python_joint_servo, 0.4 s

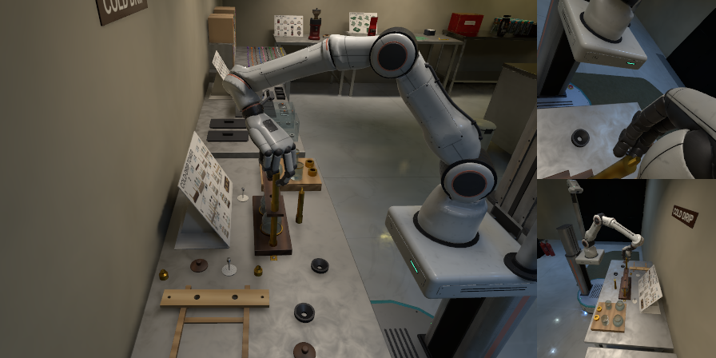R joints 25 35 78 -31 127 156, 527 -175 306, 0 1 -100, -68 73 0, 27, tips 22 42 176, 33 91 178, 8 91 178, -14 57 86, -31 57 77. Torso joints 553. Base. Camera 618 702 840, -7 -85 -53, -100 6 3
arm.servo_j([0.428, 0.609, 1.361, -0.540, 2.218, 2.722])
arm.gripper.move(0.027)
arm.move_thumb(0.022, 0.042, 0.176)
arm.move_index(0.033, 0.091, 0.178)
arm.move_middle(0.008, 0.091, 0.178)
arm.move_ring(-0.014, 0.057, 0.086)
arm.move_little(-0.031, 0.057, 0.077)
torso.move(0.553)
base.move(0.000, 0.000, 0.000)

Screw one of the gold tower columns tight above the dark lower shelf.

arm.servo_j([0.252, 0.579, 1.401, -0.946, 2.231, 2.120])
arm.gripper.move(0.031)
arm.move_thumb(0.021, 0.040, 0.176)
arm.move_index(0.033, 0.093, 0.178)
arm.move_middle(0.008, 0.092, 0.178)
arm.move_ring(-0.014, 0.057, 0.091)
arm.move_little(-0.030, 0.055, 0.084)
